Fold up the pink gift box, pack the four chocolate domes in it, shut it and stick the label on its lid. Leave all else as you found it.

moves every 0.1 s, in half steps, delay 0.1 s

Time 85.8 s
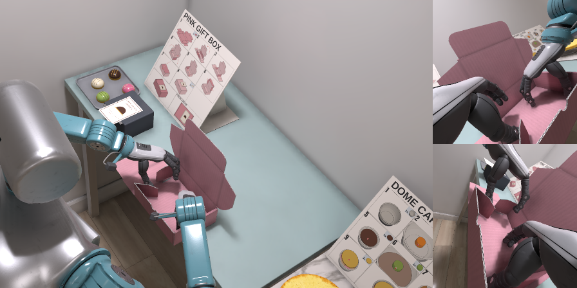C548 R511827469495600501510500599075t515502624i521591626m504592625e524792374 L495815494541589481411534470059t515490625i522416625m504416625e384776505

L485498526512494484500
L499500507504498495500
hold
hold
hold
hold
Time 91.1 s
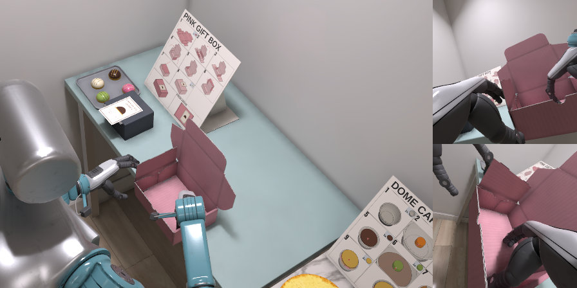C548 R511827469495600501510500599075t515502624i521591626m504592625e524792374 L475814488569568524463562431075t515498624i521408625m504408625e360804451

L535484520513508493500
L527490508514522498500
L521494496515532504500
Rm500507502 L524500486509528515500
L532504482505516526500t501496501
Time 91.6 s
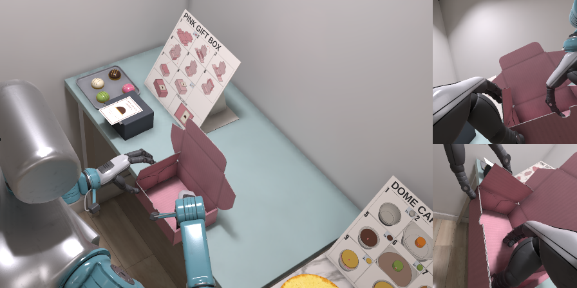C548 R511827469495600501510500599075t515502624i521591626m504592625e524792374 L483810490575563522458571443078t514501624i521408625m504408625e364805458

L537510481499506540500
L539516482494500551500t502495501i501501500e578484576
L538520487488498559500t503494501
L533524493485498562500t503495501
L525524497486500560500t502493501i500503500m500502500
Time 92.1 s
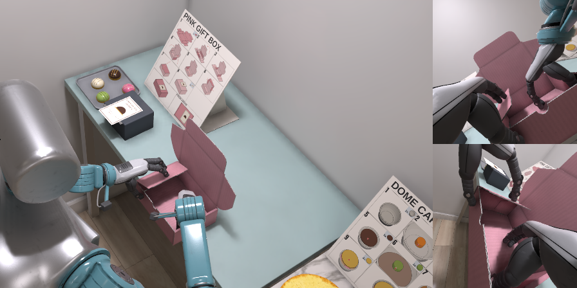C548 R511827469495600501511500599075t515502624i521591626m504592625e524792374 L490813486549586516432549445078t513502624i521409625m504408625e379800478

L517522501492500552500t502491501i499504500m500503500
L510516500497500533500
Lt502491501i500502501
Rm500506503 L502506501t502494501m500501500
Lt502496501i500499500
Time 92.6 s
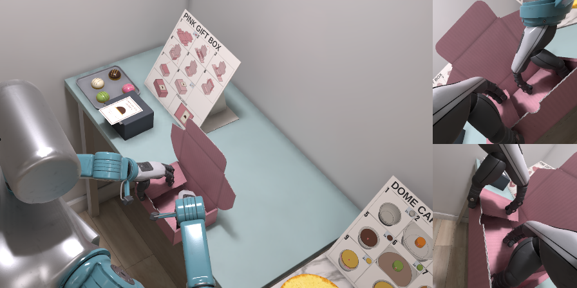C548 R511827469495600501510500599075t515502624i521591626m504593625e524792374 L492817485516598511420519443074t514500624i521412626m504410625e397797482

Lt502497500i500498499m500500501
hold
L485506496495518506500i500499500
Rm501507501 L456506481488548519500t501497501m500499500
L443508486490576523500t500497500i500499500
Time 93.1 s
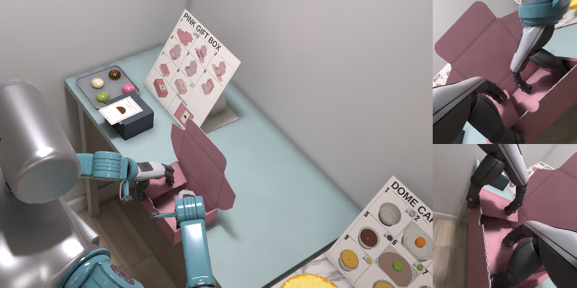C548 R511827469495600501510499599075t515502624i521591626m504592626e524792374 L491817484515598510417518447074t515498624i521411625m504409626e396797483

Rm500507501 L451510505495596514500t500501500i500498500m500500499
L468510526497604508500
L485508539496602505500
L500506543499598504500i500499500
L509506540501594506500
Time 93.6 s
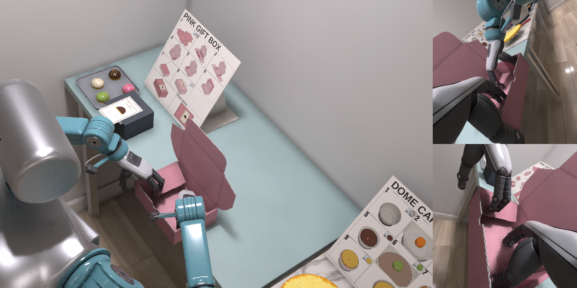C548 R511827469495600501511499599075t515502624i521591626m504592625e524792374 L480819486505600499403505524075t515498624i521409625m504407625e384781501

L517510533502582507500
L526518528504562505500
L524522521503542502500
Rm500506501 L515514514m499501501
hold
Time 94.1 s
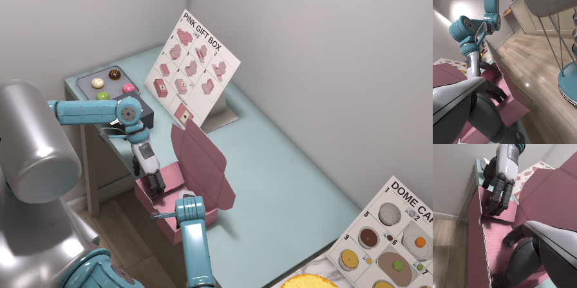C548 R511827469495600501510499599075t515502624i521591626m504592625e524792374 L484822494501600499437501578075t515498624i521408625m504408625e402774504

L500504503502500501500
Lm500501500
hold
Lt501495500i500505500m500499500
Lt503481501i500512501
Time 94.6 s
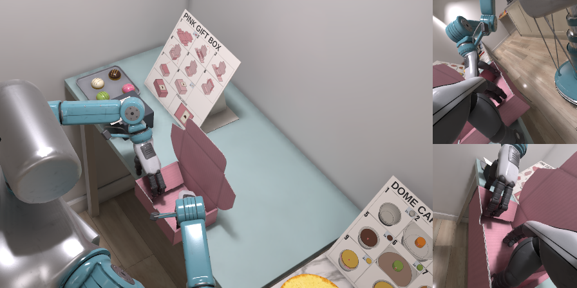C548 R511827469495600501510500599075t515502624i521591626m504592625e524792374 L485822494500600500439500579075t515498624i521408625m504408626e403774504

Rm500505502 Lt502481501i500502500m500503500
Lt502482500i500512500m500511500
Lt502483499i502507501m499506502
Rm500505503 Lt502485499i503505502m499506503
Lt501490499m499506502
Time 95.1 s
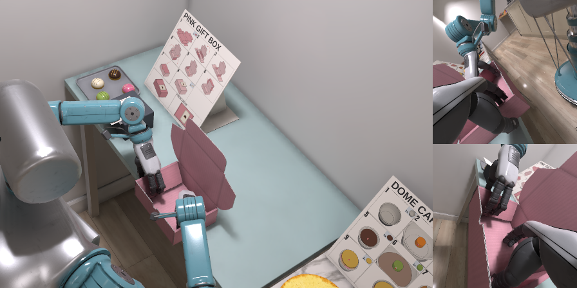C548 R511827469495600501510500599075t515502624i521591626m504592625e524792374 L485822494500600500439500579040t518471625i523418627m503415627e403774504

Lm500507501
Lt500499500m500507501
Li501501500m500507501
Lm500507501
Lm501508500
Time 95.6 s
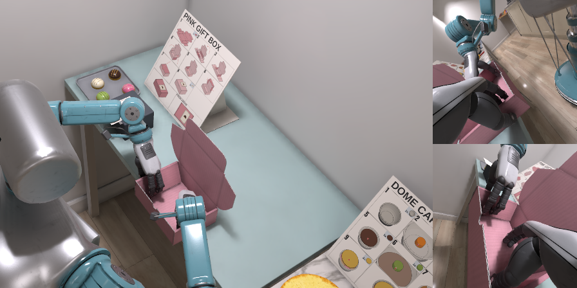C548 R511827469495600501510499599075t515502624i521591626m504592626e524792374 L485822494500600500439500579030t519465624i525419628m503421630e403774504

hold
hold
hold
hold
Lt496497500i496490498m501513495
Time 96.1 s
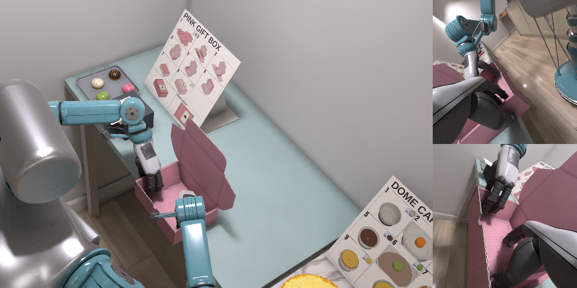C548 R511827469495600501510499599075t515502624i521591626m504592626e524792374 L485822494500600500439500579028t519465625i525419628m503426630e403774504

Rm499506501
Lt497496500i497493498
Lt499502500i499500499m500505498
Li500503499m500504498
Li500505500
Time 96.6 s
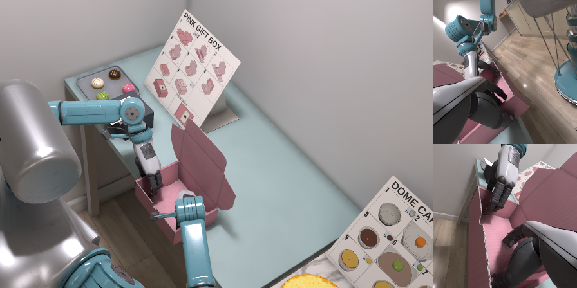C548 R511827469495600501510500599075t515502624i521591626m504592625e524792374 L485822494500600500439500579028t516465625i521411625m504434627e403774504

Li500506500
Rm500505502 Li500506500m500502499
Li500505500
Li500505500
Li500505500
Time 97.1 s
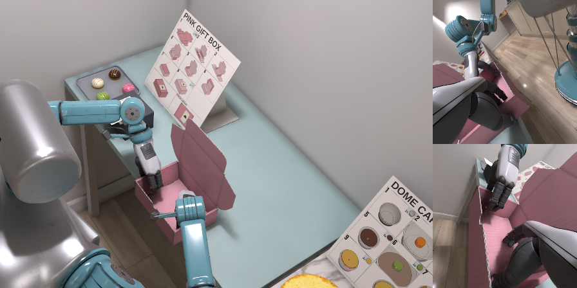C548 R511827469495600501510500599075t515502624i521591626m504592625e524792374 L485822494500600500439500579024t516466625i521419625m504435626e403774504

Li500505500
Li500505500
Li500505500
Rm500505503 Li500505500
Li500505500
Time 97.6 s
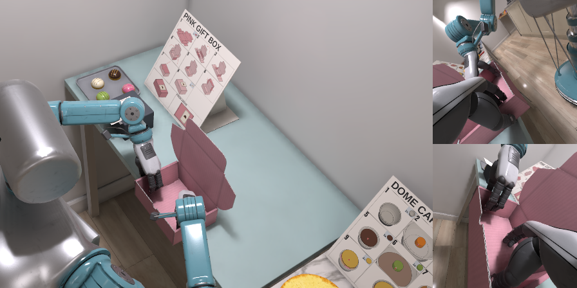C548 R511827469495600501510500599075t515502624i521591626m504592625e524792374 L485822494500600500439500579020t516466625i521427625m504435626e403774504

Li500505500
Li500505500
R499524494 Li500505500
Rm501506502 Li500505500
Li500505500
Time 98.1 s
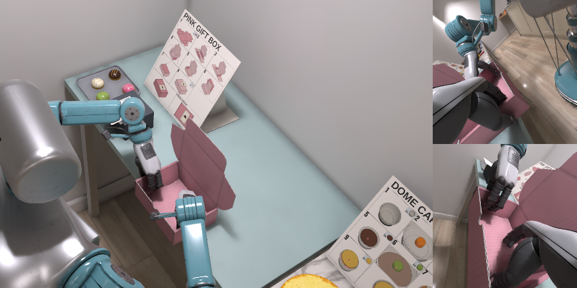C548 R511827469495600501510499599075t515502624i521591626m504592626e524792374 L485822494500600500439500579016t516466625i521435625m504435626e403774504

Lt500494498i500503499m500503499
Rm500506501 Lt501484495i499509497m500506498
Lt502475489i499515494m500510496
Lt503474488i499517493m501511495
hold
hold
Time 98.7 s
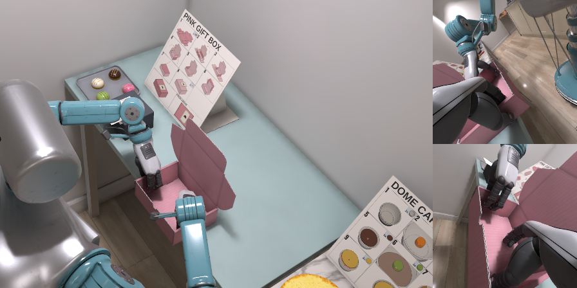C548 R511827469495600501510500599075t515502624i521591626m504592625e524792374 L485823495500600500439500579007t516461623i521439624m504438624e403774504

Li499512496m500506498
R498508496 Lt502479491
R494474501
R490444513490494503500 Lt503478490i500511496m500505498
R490426523493486499500m500498500 Li500513495m500507498
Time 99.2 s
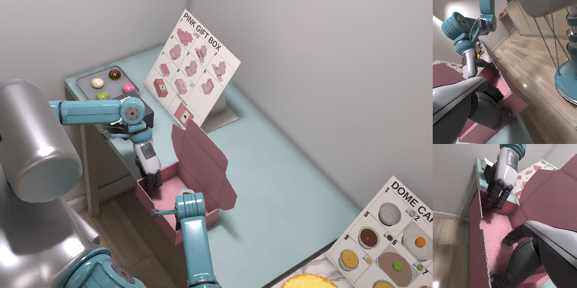C548 R510824469494600498510503599078t515502624i521591626m504597627e524791375 L485823495500600500439500579001t515458622i520442624m505441624e403774504

R488434531494472498500m500495499
R490452543491454495500
R489464550488442496500m500497499
R488466551488440496500
R486470550491442495500
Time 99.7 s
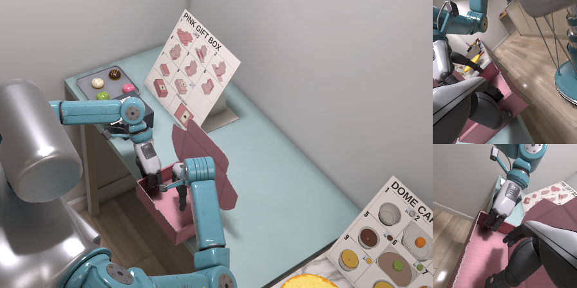C548 R508810479500599489474511596075t515502624i521591626m504592626e528781392 L485822495500600500439500579001t515458622i520442624m504441624e403774504

R486472550492442494500
R484482551494452495500
R476500550495472496500
R476512537497488498500
R487510520
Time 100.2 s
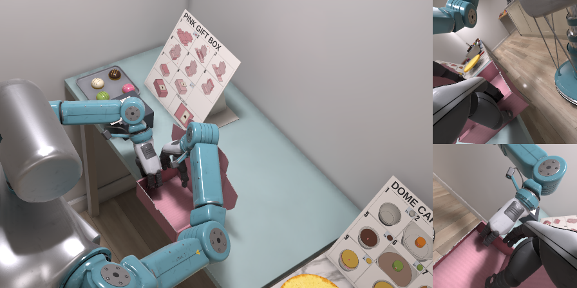C548 R503806492509598483440519578075t515502624i521591626m504592625e522768412 L485822495500600500439500579001t515458622i520442624m504441624e403774504

hold
R500500500502500501500
R501500498
hold
hold
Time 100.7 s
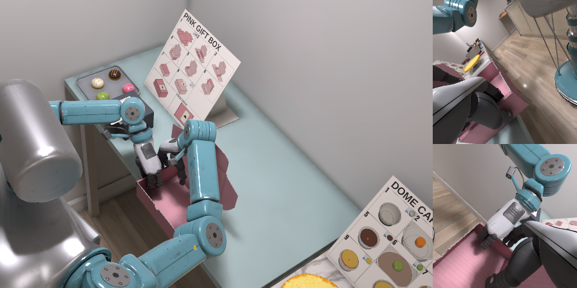C548 R502806493509598484439518577075t515502624i521591626m504592625e520767414 L485822495500600500439500579001t515458622i520442624m504441624e403774504

hold
hold
L498498499
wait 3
R502508501500498500500
R502516501
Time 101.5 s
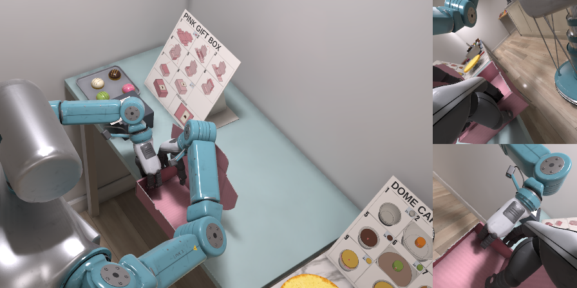C548 R502806493509598484439518577075t515502624i521591626m504592625e520767414 L485822495500600500439500579001t516458622i520442624m504441624e403774504

R501518498500498500500
R501516498
R502516497 Lt502479491m500508497
R504518495
R505518496
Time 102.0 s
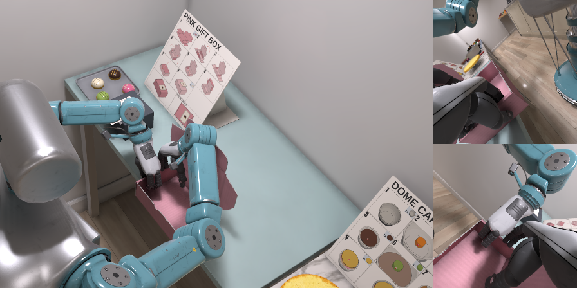C548 R502809493509599485438517577075t515502624i521591626m504592625e519768414 L485823495500600500439500579001t515458623i520442624m504441625e403774504

Lt502478490i500515494m500509496
hold
hold
R504520495i499501500 Lt501484493i499510497m501506497
R505522494m500501500 Lt501488496i500507498m501505498
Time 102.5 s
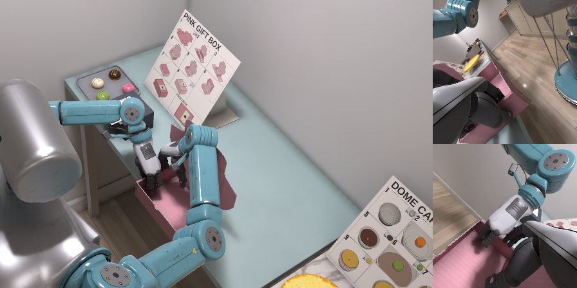C548 R502810493508599486438516577075t515502624i521591626m504591625e520769413 L485823494500600500439500579001t515458623i521442624m503442625e403774504

R506526492 Lt500491497i500505498m501504498
R506528492 Lt500493497i500504498
Ri499501500 Lt500494498i500503499m500503499
R506528495 Lt500495498
Li500502499
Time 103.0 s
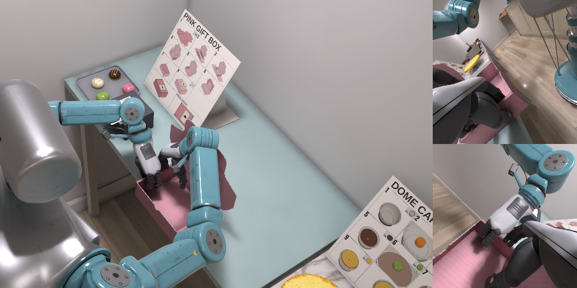C548 R503810493507599487438514577076t515502624i521592625m504592625e520769412 L485822494500600500439500579003t515459624i521441625m504441625e403774504

hold
Ri499500500 Lt500495499
Li500502500m500502499
Ri499499500 Lt500496499
hold
R505526494i499499501 Lt500495499m500503499
hold
